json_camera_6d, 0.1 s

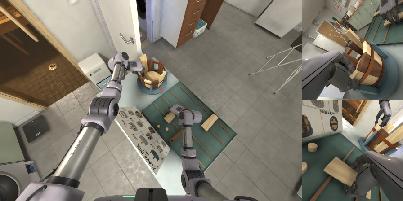R 171 108 850, 0 37 93, -69 -67 26, 52, tips 15 13 125, 23 80 125, 5 80 125, -11 40 66, -27 38 60. L -90 -214 826, 7 6 100, -98 21 5, 12, tips 15 -33 124, 22 -60 126, 5 -59 125, -12 -43 56, -28 -40 51. Base. Head 0 69. Camera 856, 0 -36 -93
{"right": {"position": [0.171, 0.108, 0.850], "rotation": [-0.724, 0.642, -0.254, -0.690, -0.674, 0.262], "gripper": 0.052, "thumb": [0.015, 0.013, 0.125], "index": [0.023, 0.080, 0.125], "middle": [0.005, 0.080, 0.125], "ring": [-0.011, 0.040, 0.066], "little": [-0.027, 0.038, 0.060]}, "left": {"position": [-0.090, -0.214, 0.826], "rotation": [0.203, 0.977, -0.070, -0.977, 0.207, 0.054], "gripper": 0.012, "thumb": [0.015, -0.033, 0.124], "index": [0.022, -0.060, 0.126], "middle": [0.005, -0.059, 0.125], "ring": [-0.012, -0.043, 0.056], "little": [-0.028, -0.040, 0.051]}, "base": [0.000, 0.000, 0.000], "head": [0.001, 1.200]}

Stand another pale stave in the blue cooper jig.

{"right": {"position": [0.171, 0.108, 0.850], "rotation": [-0.724, 0.642, -0.254, -0.690, -0.674, 0.262], "gripper": 0.043, "thumb": [0.015, 0.017, 0.125], "index": [0.023, 0.075, 0.125], "middle": [0.005, 0.075, 0.125], "ring": [-0.011, 0.040, 0.067], "little": [-0.027, 0.038, 0.060]}, "left": {"position": [-0.090, -0.214, 0.826], "rotation": [0.203, 0.977, -0.070, -0.977, 0.207, 0.055], "gripper": 0.013, "thumb": [0.015, -0.032, 0.124], "index": [0.021, -0.060, 0.126], "middle": [0.005, -0.060, 0.125], "ring": [-0.012, -0.042, 0.056], "little": [-0.027, -0.040, 0.051]}, "base": [0.000, 0.000, 0.000], "head": [0.002, 1.200]}
